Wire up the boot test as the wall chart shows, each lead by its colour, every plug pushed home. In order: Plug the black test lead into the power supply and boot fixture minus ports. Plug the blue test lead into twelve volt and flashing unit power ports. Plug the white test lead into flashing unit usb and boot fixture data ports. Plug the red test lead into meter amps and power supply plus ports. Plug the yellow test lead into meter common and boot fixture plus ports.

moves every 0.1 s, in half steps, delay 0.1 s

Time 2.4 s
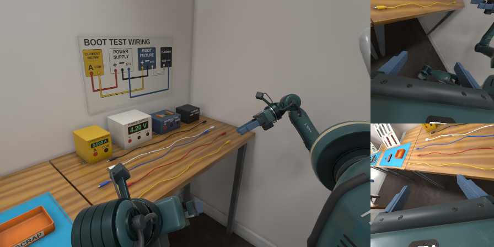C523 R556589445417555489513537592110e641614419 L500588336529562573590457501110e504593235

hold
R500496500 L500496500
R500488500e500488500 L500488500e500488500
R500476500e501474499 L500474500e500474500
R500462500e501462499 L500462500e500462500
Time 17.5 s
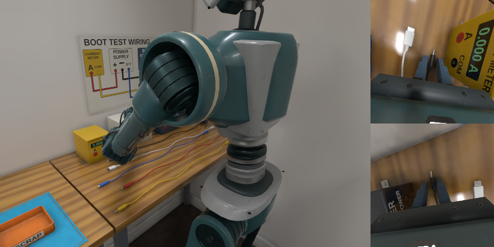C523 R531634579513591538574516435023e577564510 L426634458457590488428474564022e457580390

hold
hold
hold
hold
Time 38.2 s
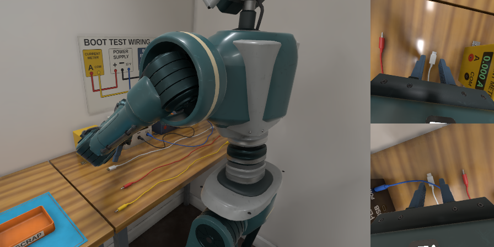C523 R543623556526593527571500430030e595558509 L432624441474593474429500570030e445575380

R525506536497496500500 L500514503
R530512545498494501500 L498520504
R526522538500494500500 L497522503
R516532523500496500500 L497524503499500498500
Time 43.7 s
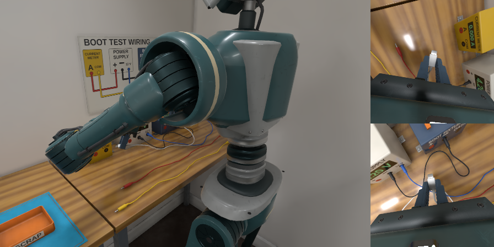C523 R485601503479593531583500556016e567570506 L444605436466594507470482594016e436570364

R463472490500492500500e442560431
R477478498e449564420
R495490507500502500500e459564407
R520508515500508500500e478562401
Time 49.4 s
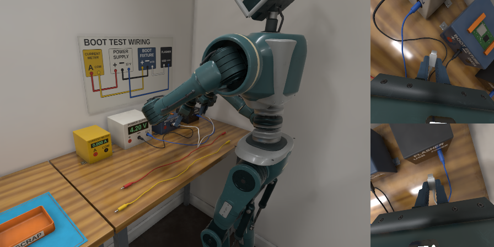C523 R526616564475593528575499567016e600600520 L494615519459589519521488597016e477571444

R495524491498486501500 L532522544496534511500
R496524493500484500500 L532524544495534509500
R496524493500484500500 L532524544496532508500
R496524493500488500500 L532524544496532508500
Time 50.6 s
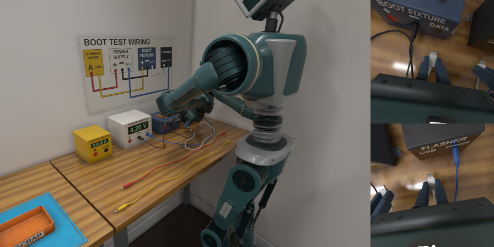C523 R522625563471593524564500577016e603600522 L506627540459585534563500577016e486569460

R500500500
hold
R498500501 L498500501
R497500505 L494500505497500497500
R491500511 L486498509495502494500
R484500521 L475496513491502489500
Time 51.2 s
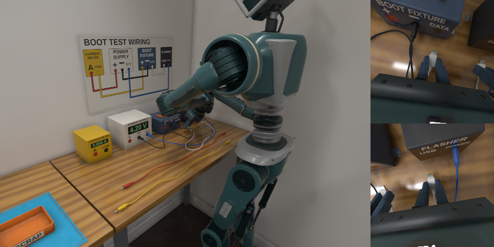C523 R522625564471593524564500577016e603600522 L505627540460585533563500577016e486569460

R478498529 L467496517488502486500
R476498531499502498500 L467496523488502486500
R478498526 L475496526491502489500
R481498518 L480496522494500492500
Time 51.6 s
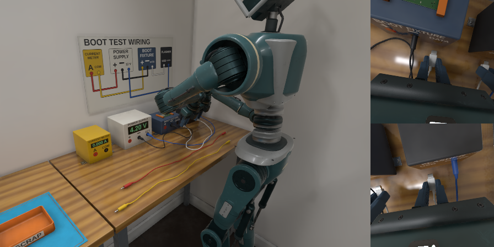C523 R518625569472593524564500577016e598598526 L500626543468591527565500576016e484566461

R486500514500500503500 L483498517
R489500509 L488498513
R489500509501500502500 L489500509
L491500508
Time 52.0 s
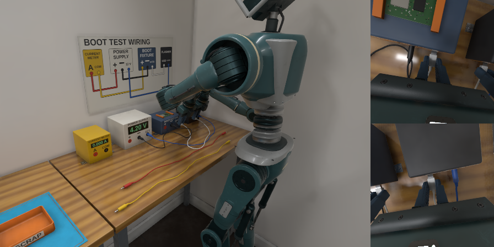C523 R515625571471593523564501577016e595597528 L497626547471593524565500576016e486564464

hold
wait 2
R492500506 L489500509503500503500
R489498509503500503500 L486498512
R485498513 L483496514504500505500
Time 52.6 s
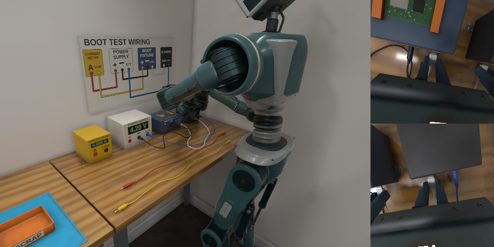C523 R515625572472593523564500577016e594597529 L496626547471593524565500576016e486564465

R482498515504500505500 L480496517
R480498517505500506500 L479496518
R483496514 L479494518507500505500
R484496516
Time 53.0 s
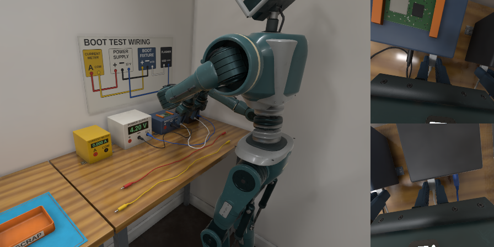C523 R514625572472593524564500577016e594597529 L495626548471593523565501576016e486564465

R486496514 L484496516
R491498511503500503500 L491496511503500503500
R494500505 L494498505501500502500
R495500504501500502500
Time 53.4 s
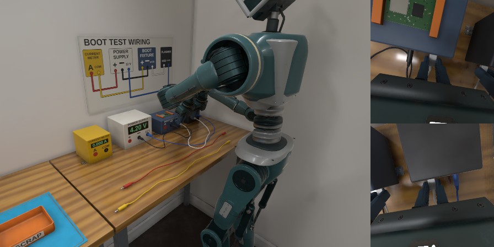C523 R514625572472593523564500577016e594597529 L495626548471593523565501576016e486564465

L494500505504500502500
hold
hold
R495500504
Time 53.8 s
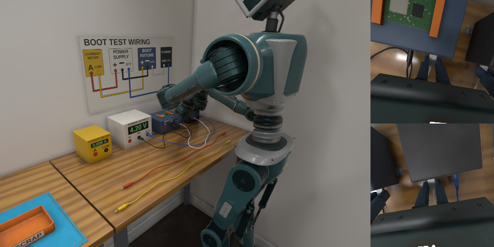C523 R514625572472593523564500577016e594597529 L495626548472593524565500576016e486564465

R498502501 L498500501500500500500
R503502497500500500500 L502502499
L503502497
hold
hold
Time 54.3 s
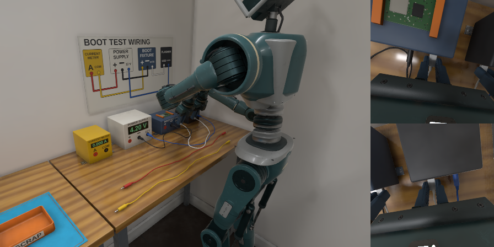C523 R514625572472593524564500577016e594597529 L495626548471593524565500576016e486564465

R503502497499500498516 L503502497499500498516
R502502499 L502502499
hold
R498500501 L498500501
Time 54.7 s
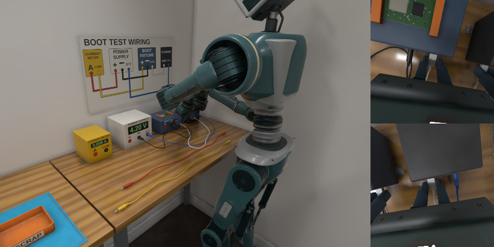C523 R514625572472593523564500577025e594597529 L496626548472593524565500576026e486564464

R500498500 L500498500
R503492497 L505488496
R510484494 L509478489500498500500
R515474490500502500500 L512468480500494500500
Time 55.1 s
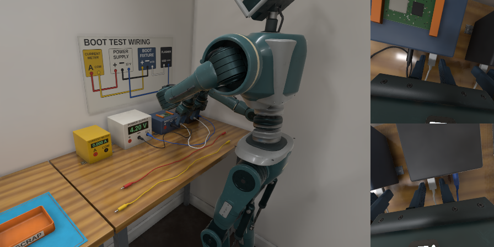C523 R514624572472593523564500577032e594597529 L496625548472593524565500576032e485564464

R518468490500504500500 L508466472502488499500
R520470496500510500500 L499472464502480499500
R523478502500516500500 L488482458502472499500
R524486506500522500500 L484490453502468496500
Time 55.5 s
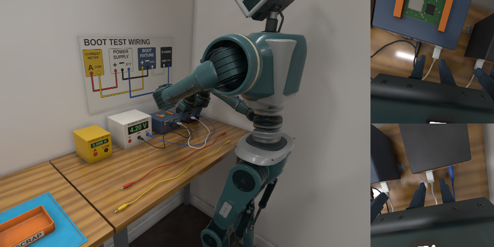C523 R519618570473593525568500573032e596597529 L497618541470593522556499583032e481563460

R523492509500524500500 L481492453502466496500
R526494512500526500500 L480492451503464497500
R526492512500526500500 L481494453503464497500
R525492511500526500500 L481494453502464496500
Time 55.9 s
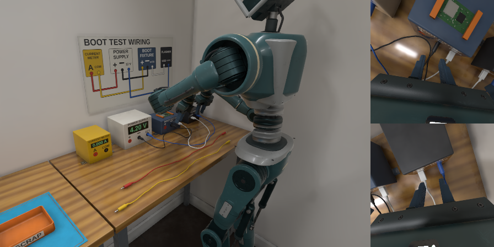C523 R524616573478593529580501560032e597598527 L493616531468593516534496594032e478566453

R525492511503526500500 L480492451502464496500
R526492512503526500500 L480492451502464496500
R525492511500526500500 L481492453502464499500
R525494511500526500500 L481494453502462499500
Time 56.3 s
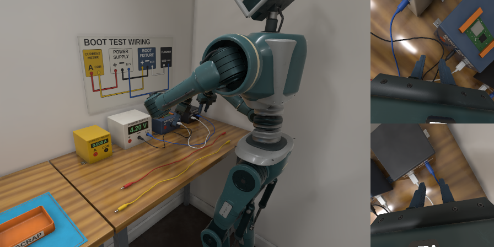C523 R528615575482593533588501547032e597598526 L489615522467594510512494599032e476567448

R526492512500526500500 L480494451503464497500
R526492512500524500500 L481492453502464496500
R525492511500524500500 L483492452502464496500
R526494509502526499500 L481492453502466496500
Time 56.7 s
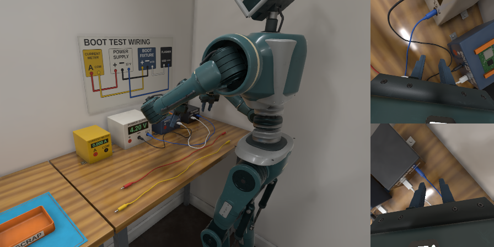C523 R534613577489593535596501528032e597598525 L485613511468595502482492598032e475570440

R526494509502524499500 L483492454502468499500
R521494509500520500500 L485494460502472499500
R516494507500516500500 L490496469502478499500
R508496504500510500500 L493498482500488497500
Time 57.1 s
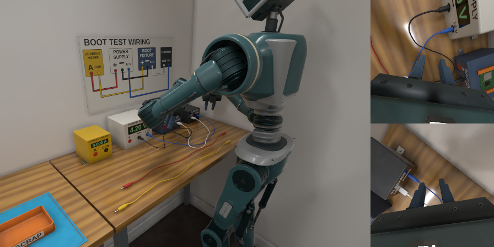C523 R539612579494593537599501513032e597598525 L482612503469595497463491592032e474571435

hold
hold
L501500502
hold
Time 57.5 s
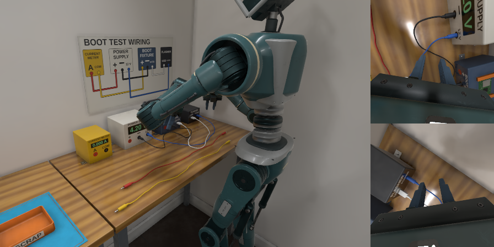C523 R540611580496593537600501509032e597598525 L481612501471596496458491590032e473571433

B499503500
B497507500
B494512500
B492516500
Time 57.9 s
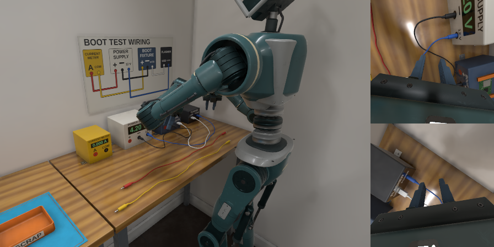C523 R540612579496593537600501509032e596598523 L481612500471595495458491590032e473571432

B491521500
B489525500
B487529500
B485531500
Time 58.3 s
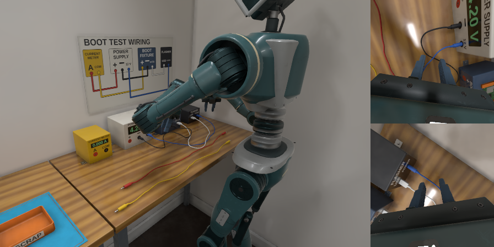C523 R537612570496593537600501509032e594598515 L478612491471595495458491590032e471571423

B484534500
B484536500
B483538500
B482539500
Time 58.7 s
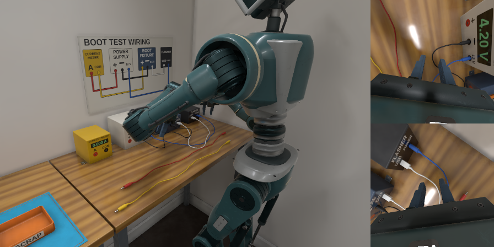C523 R533611555496593537600501509032e590598500 L475611477471595495458491590032e467571408

B482539500
B482540500
B482539500
B483538500
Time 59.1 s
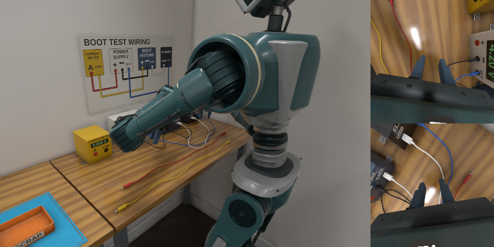C523 R529611538496593537600501509032e585598483 L470611459471595496458491590032e462571391

B484535501
B485533501
B486530500
B488526500
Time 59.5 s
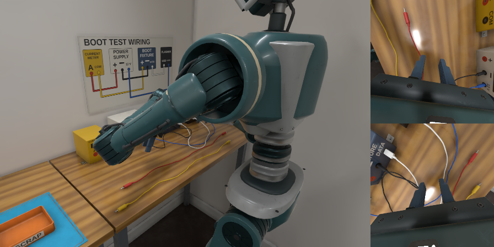C523 R524611522496593537600501509032e581598467 L465612443471596495458491590032e458571375

B490522500
B492518500
B494514500
B496510500
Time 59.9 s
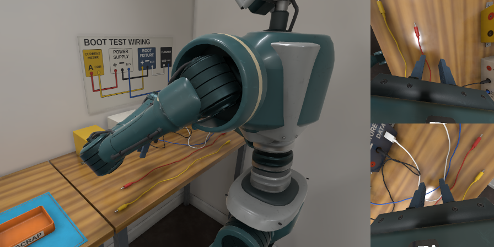C523 R521611511496593537600501509032e578598457 L463611433471596496458491590032e455571365

hold
hold
hold
hold
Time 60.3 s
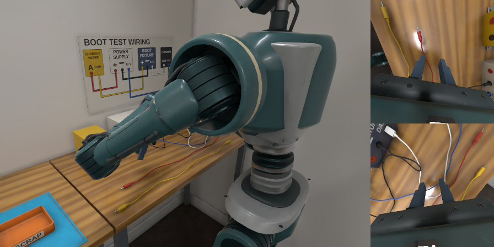C523 R520611509496593537600501509032e577598454 L462611430471596496458491590032e454571362

hold
hold
Re513496518
R501500502e530490542
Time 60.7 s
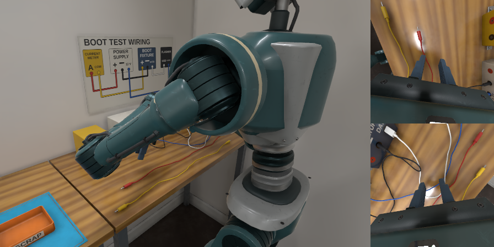C523 R520611509496593537600501509032e578598455 L462611430471596495458491590032e454571362

Re540484558
Re541480562
R501500502500500500500e539476562
Re536472561
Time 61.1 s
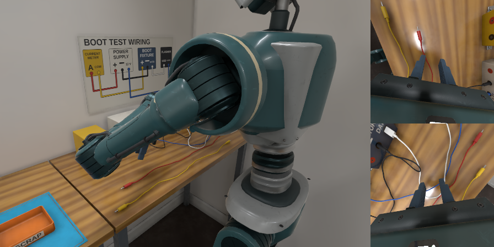C523 R520611509496593537600501509032e586594468 L462612430471596495458491590032e454571362

R501500502e532468560
R501500502e521476540
Re510488518
R499500498500500500500
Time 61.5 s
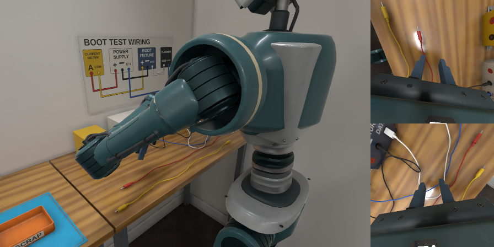C523 R520611509496593537600501509032e590590476 L462611430471596495458491590032e454571362

hold
R500500500
R501500502500502500500
R512502508500506500500 L499502496500496500500
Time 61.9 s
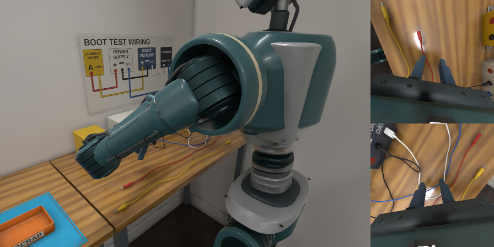C523 R520611509496593537600501509032e591590476 L462611430471596495458491590032e454571362

R524504516500514500500 L495504488502492499500e492494491
R545506532500528500500 L494508477502484499500e485486482
R567508546500540500500 L491510468503478497500e483484473
R580512555501548502500 L489514462503474497500e483484467
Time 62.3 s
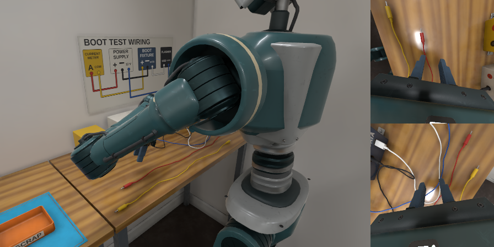C523 R529613515502593537600501491032e595589476 L460613426472596494449491585032e452569359

R583512556503550500500 L489516462502472496500e483484467
R584512557502552499500 L489516462502472496500e484484469
R583514556502550499500 L490518464500474497500e491492471
R578522552502546499500 L491526468496478498500
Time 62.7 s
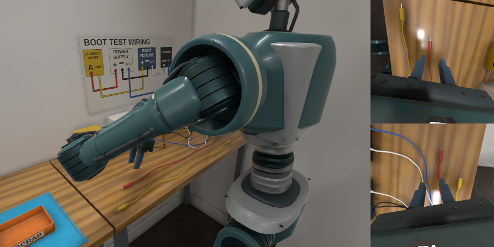C523 R546615527515593534590501456032e600589475 L458616418476597490433491574032e449567352

R570528546500540497500 L492532472492482499500
R554532536499530498500 L495532481490486501500
R539532525499522498500 L496528485491492502500
R523522515 L498518491494496502500
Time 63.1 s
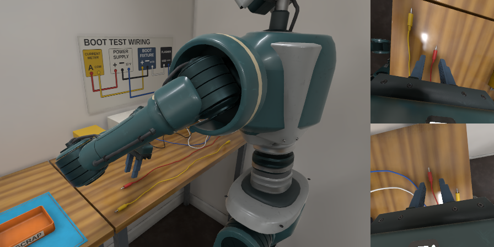C523 R558622535524593528577500436032e603589475 L457623414477596482426495567032e450569351

R509508505502504499500
hold
R499500498
hold
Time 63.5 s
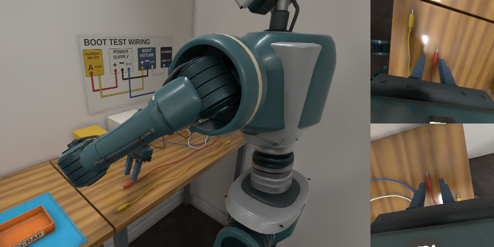C523 R560623536525593528576500435032e603589474 L457624413477595480425495566032e451569351

hold
R497506503500498500490 L497506503497500500490
R497514505 L493514504496498501500
R493526511500498500500 L490526506491498502500
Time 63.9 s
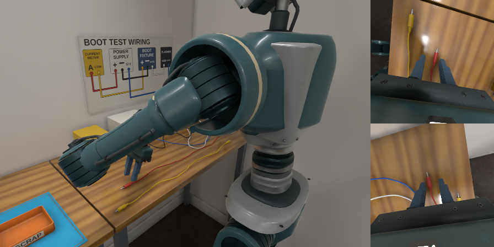C523 R559624536524593529576500435022e603589475 L456625414477595479425496566032e451569352

R492536512500498500500 L487534506488498502500
R493536511500496500500 L487534506491498502500
R495530507 L488530505494498502500
R497522503e494506492 L494524502
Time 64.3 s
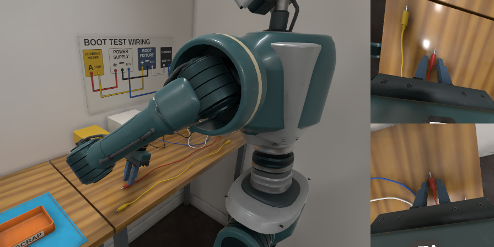C523 R558631539524593529577500437022e601589475 L454632415476593472424500565022e453571357

R498518501e495506491 L498518501
R500514500 L500514500500500500500
R500512500 L502512499
hold
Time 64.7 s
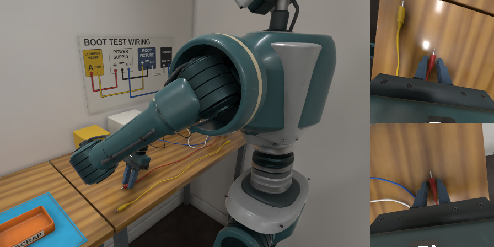C523 R557634539524593529577500437022e600590473 L454635415476593471424500565022e453572357

hold
hold
R502506499498500501478 L501504502500500500478
hold
hold
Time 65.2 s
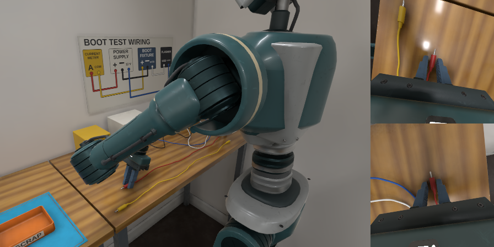C523 R557634539523593530577501437017e600590473 L454635415476593471424500565015e453572358

hold
hold
L497504500
R500500497 L497500500
R497490497499498498500 L496492501500502500500
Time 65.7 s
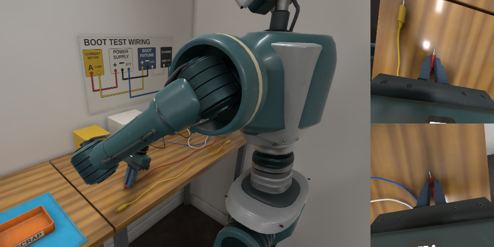C523 R557634539523593530577501437011e601590473 L454635415476593471424500565011e454572358

R488470492499492498500 L496476501500504500500
R476448487503486500500 L495456504500508500500
R459436477504480502500 L492448506500514503500
R439434465504470502500 L488448510500522503500
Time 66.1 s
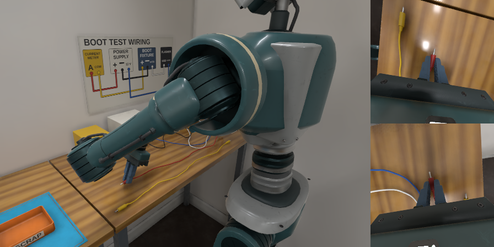C523 R554627537521592532582501442011e601589474 L453629416474593473427500568011e452570357

R423434455505462503500 L482454513498532504500
R411436447507458502500e473502505 L477458516498538504500
R406440443508454504500e464502507 L475462521500542506500
R402444442507454505500e458500509 L474464522500544506500
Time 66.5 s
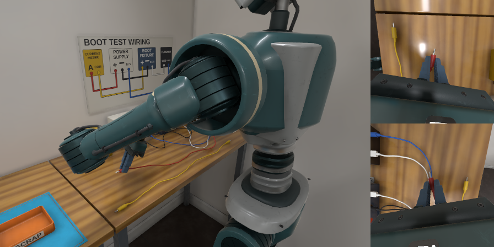C523 R537613526509591541594505467011e598589476 L449619419466592479445498583011e448565357

R403456440505456503500e452498509 L474470522500544506500
R398472437506458500500e443500503 L474476522500544506500
R395488434504460499500e438502497 L471488524500546506500
R392500434504462499500 L469498526500544506500
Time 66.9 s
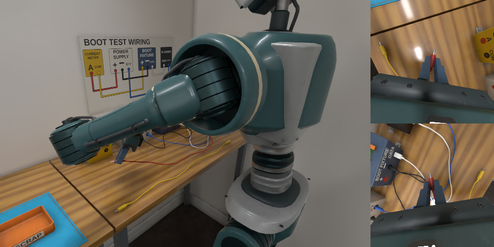C523 R517605513495589546600507498011e588589477 L444613423457590491474497596011e445559356

R391508432504464499500 L469502529500544506500
R394510432503464497500 L469504529501544504500
R393510431503462497500 L468506527501544504500
R393510431502462499500e431494480 L471510527500544506500
